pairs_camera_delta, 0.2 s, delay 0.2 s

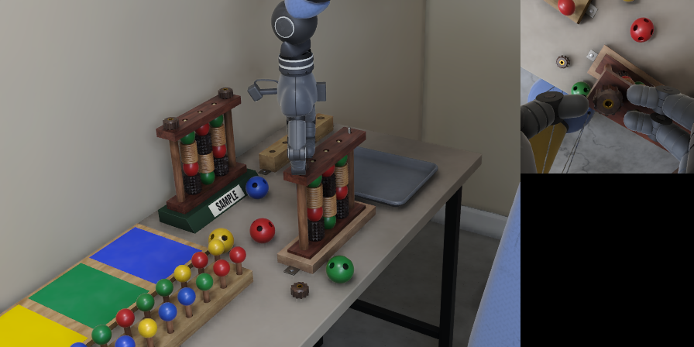R 73 -20 1393, 6 88 46, 9 -47 88, 37, tips 0 -31 159, 15 29 160, -15 29 160. Base. Camera 840, -7 -89 -46

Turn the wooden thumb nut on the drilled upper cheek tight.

position x=+1 y=+3 z=+2 rotation rx=-3.0 ry=-38.4 rz=-19.8 grip=-1 thumb thumb_x=+0 thumb_y=+0 thumb_z=+0 index index_x=+0 index_y=+0 index_z=+0 middle middle_x=+0 middle_y=+0 middle_z=+0 | base forward=+0 left=+0 turn_left=+0.0
